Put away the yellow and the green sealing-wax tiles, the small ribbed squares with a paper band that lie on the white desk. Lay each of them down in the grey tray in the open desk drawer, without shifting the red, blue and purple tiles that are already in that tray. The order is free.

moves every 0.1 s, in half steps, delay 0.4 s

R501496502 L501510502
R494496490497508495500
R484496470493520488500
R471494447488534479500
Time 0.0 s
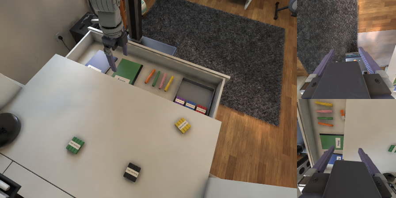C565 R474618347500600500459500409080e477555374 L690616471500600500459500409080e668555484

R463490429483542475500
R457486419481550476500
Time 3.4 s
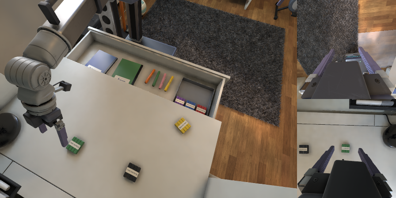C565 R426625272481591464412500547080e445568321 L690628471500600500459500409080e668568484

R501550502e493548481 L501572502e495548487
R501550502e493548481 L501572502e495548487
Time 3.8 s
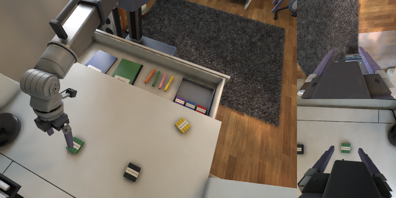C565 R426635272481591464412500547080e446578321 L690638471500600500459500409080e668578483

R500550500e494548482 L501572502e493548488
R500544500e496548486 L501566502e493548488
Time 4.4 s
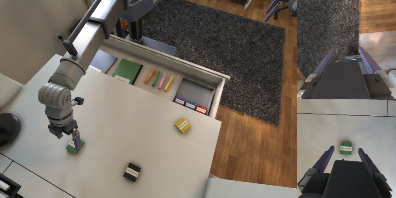C565 R426650272481591464412500547080e446593321 L690653471500600500459500409080e668593483

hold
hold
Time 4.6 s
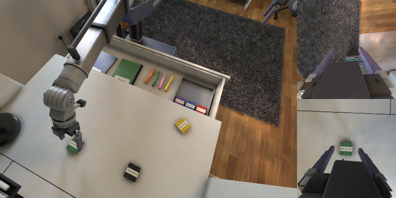C565 R426654272480591463412500547080e446597322 L690658472500600500459500409080e668597483

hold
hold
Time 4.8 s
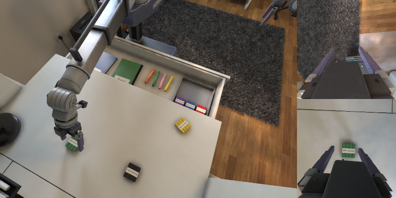C565 R426655272480590462412500547080e446597322 L690658472500600500459500409080e668597483

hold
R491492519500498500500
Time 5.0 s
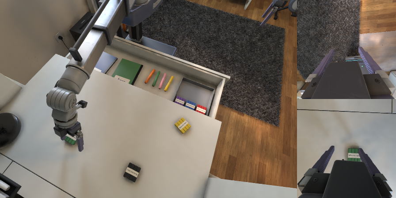C565 R426654272480590462412500547080e446597322 L690658472500600500459500409080e668597483

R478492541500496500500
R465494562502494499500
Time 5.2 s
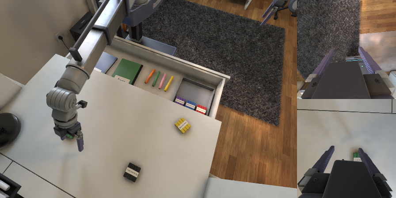C565 R426654272480590462412500547080e446597322 L690658472500600500459500409080e668597483

R461494572502492499500
R466494564502492499500
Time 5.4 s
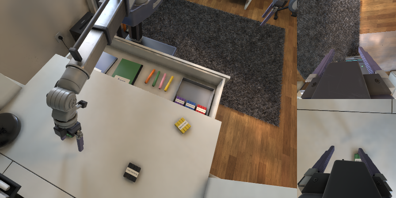C565 R426654272480590462412500547080e445597322 L690658472500600500459500409080e668597483

R475494547
R487494526
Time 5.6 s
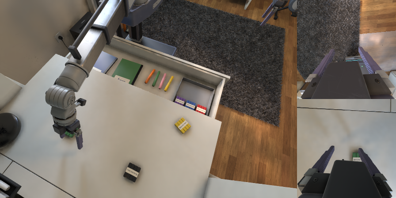C565 R423654277481591462411500545080e442597328 L690658472500600500459500409080e668597483

R494494510
hold
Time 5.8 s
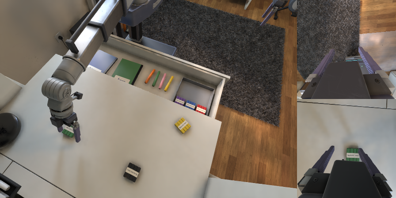C565 R419655284482591462410500543080e439597335 L690658472500600500459500409080e668597484

hold
hold
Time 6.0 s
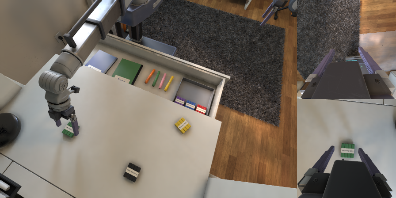C565 R417655288483591462409500542080e437597337 L690658472500600500459500409080e668597484

R501498502 L501514502
R501510502e495518487 L501528502e495518487
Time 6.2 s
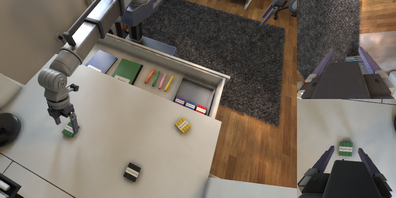C565 R417655289483591462409500542080e437597337 L690658472500600500459500409080e668597484

R501526502e494534485 L501544502e495534487
R501534502e494540485 L500550500e495540487
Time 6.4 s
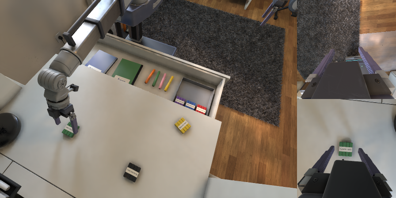C565 R417655288483591463409500542080e437597337 L690658472500600500459500409080e668597483

R501528502e494534485 L500544500e495534487
Re494518485 L501528502
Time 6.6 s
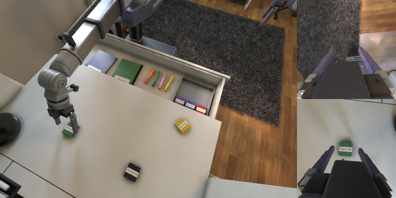C565 R417656289483591462409500542080e437598337 L690659472500600500459500409080e668598483

L501514502
hold
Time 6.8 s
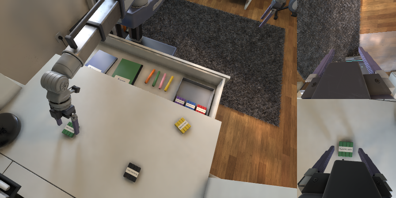C565 R417660289483591462409500542080e437602337 L690664472500600500459500409080e668602483

R500492500
hold
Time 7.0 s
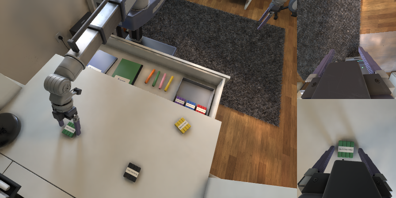C565 R417663289483591462409500542080e437605337 L690666471500600500459500409080e668605483

hold
R501492502501498502462
R502492499
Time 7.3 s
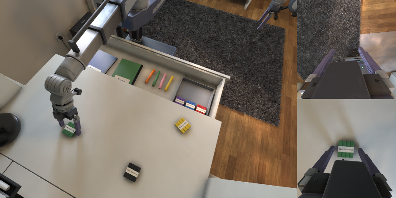C565 R417662289483591462409500542080e437605337 L690666471500600500459500409080e668605483

hold
hold
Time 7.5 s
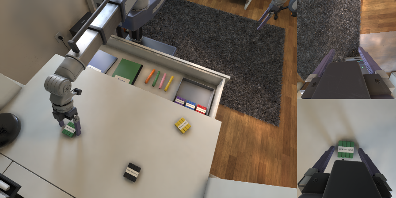C565 R417662288483591462409500542080e437605337 L690666471500600500459500409080e668605483

hold
hold
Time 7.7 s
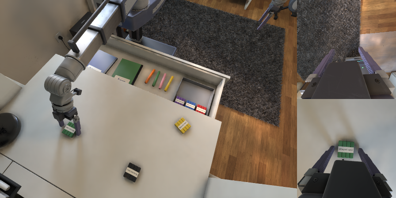C565 R417662288482591463409499541080e437605337 L690666471500600500459500409080e668605483

hold
hold
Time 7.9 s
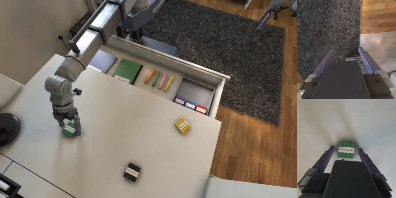C565 R417662288482591463409499541075e437605337 L690666471500600500459500409080e668605483

hold
hold
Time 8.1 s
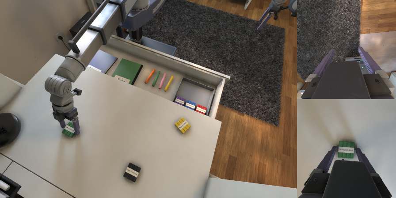C565 R417662288482591463409499541057e437605337 L690666471500600500459500409080e668605483

hold
R501488502 L501504502
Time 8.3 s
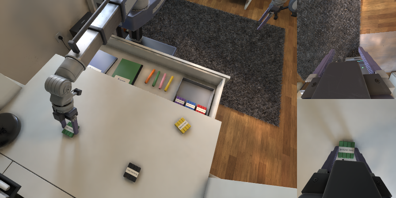C565 R417662288482591463409499541051e437605337 L690666471500600500459500409080e668605483

R501474502e493482488 L501492502e496482489
R501456502e493466488 L501474502e496466489
R501444502e493454488 L501462502e496454489
R501446502e492454486 L501462502e496454489
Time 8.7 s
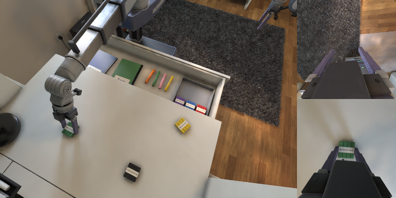C565 R417662288482591463409499541051e437604337 L690666471500600500459500409080e668604483

R501458502e492466486 L501476502e496466489
hold
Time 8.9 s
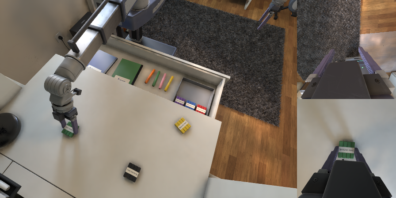C565 R417660288482591463409499541051e437601337 L690664471500600500459500409080e668601483

hold
hold
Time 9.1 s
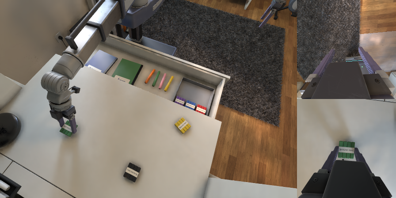C565 R417655288482591463409499541051e437596337 L690659471500600500459500409080e668596483

hold
R529492511500492500500
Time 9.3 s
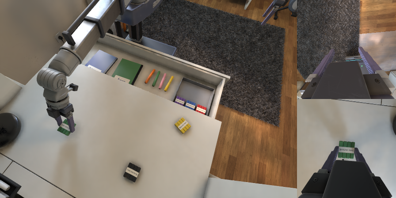C565 R417652288483591463409499541051e437594337 L690656471500600500459500409080e668594483

R562492522500484500500
R598492533500474500500
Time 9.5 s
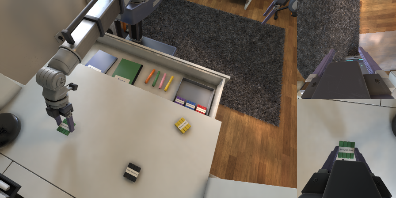C565 R417652288483591463409499541051e437595337 L690656471500600500459500409080e668595483

R616492539499468498500
R625494542499466498500
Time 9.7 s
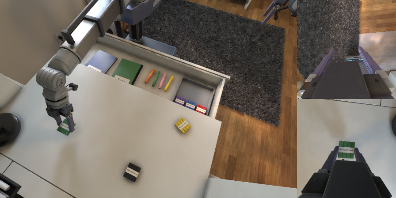C565 R417652288483591463409499541051e438595338 L690656472500600500459500409080e668595483

R629494545501464497500
R629494545502464499500
